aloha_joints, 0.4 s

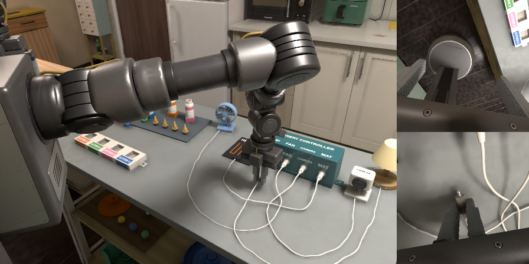R joints 48 107 -91 103 -48 3 -41, 177 -682 36, 0 0 -100, -79 -61 0, 12. L joints 140 -6 -105 103 -56 44 -154, 383 -54 366, 0 0 -100, 0 -100 0, 110. Torso joints 738. Base. Camera -495 -328 665, 83 -21 -52, -27 -96 -5
[2.443, -0.106, -1.837, 1.791, -0.975, 0.761, -2.696, 1.00, 0.844, 1.871, -1.588, 1.798, -0.829, 0.048, -0.710, 0.11, 0.738, 0.000, 0.000, 0.000]

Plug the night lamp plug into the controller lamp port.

[2.443, -0.105, -1.835, 1.794, -0.975, 0.760, -2.694, 1.00, 0.832, 1.772, -1.395, 1.584, -1.018, 0.130, -0.791, 0.00, 0.738, 0.000, 0.000, 0.000]
